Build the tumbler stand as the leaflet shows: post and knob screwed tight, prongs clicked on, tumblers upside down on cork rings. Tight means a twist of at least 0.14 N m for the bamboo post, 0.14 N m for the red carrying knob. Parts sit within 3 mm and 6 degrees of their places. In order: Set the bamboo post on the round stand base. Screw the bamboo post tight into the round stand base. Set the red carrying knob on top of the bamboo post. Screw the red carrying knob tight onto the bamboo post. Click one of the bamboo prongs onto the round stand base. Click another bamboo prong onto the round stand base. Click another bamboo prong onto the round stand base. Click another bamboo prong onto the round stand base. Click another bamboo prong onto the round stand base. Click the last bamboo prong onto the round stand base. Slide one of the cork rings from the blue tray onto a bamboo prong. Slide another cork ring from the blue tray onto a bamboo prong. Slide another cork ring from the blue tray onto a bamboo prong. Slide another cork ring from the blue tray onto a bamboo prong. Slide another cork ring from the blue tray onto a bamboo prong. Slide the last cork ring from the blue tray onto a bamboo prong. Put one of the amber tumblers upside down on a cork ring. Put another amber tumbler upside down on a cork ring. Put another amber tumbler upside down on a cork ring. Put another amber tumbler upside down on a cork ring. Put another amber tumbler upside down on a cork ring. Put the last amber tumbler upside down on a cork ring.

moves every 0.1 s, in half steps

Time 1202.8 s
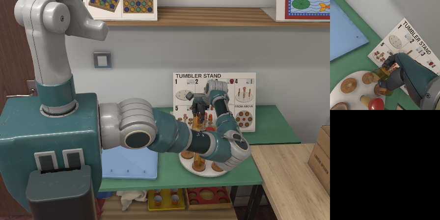C535 R542700530501600500473500596039t515519625i524573626m507573626r490542556l478541551e552658425

hold
hold
hold
R497514499
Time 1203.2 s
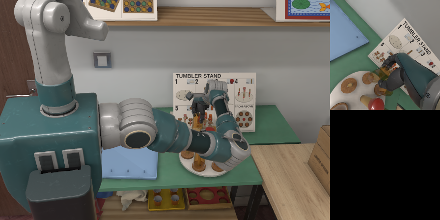C535 R542700530501600500473500596039t514519624i525573625m506573625r490543556l478541551e552658425

R497532499
R497550499501500502500
R497554499
R497556497
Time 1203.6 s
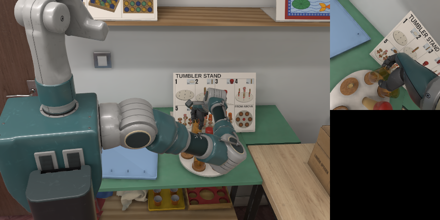C535 R542711531500600500473500596039t514519624i525573625m506573625r490543556l478541551e549662426

R499550496
R499538496t502517497
R497522497
R497508497
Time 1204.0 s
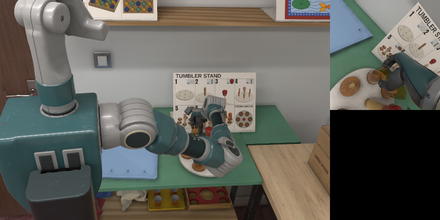C535 R542718531500600500473500596039t514518624i525573625m506572625r490543556l478541551e547665426

hold
hold
R499498498
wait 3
Rt501509499i499496499m500496499
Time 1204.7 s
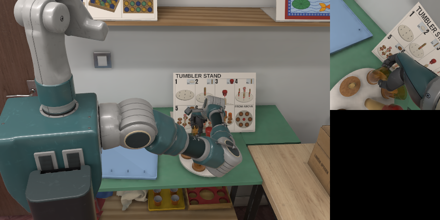C535 R542718531500600500473500596039t514518624i525573625m506572625r490543556l478541551e546666426

Rt499500500i500499500m500499500
R499496496t500499500i500501500m500501500
R499492496t500499500i500502500m500502500
R499472496t500499500i500503500m500503500
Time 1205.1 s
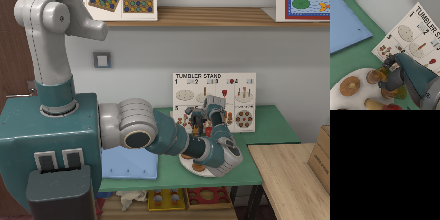C535 R542717531500600500473500596043t514516624i525575625m506574625r490543556l478541551e547665426

R491448499t500498500i500503500m500503500
R463434504t501492500i500508500m500509500r500499504l500500502
R430436512t501493500i500508500l500499503
R397458520t501495500i499506500r500498507l501498506
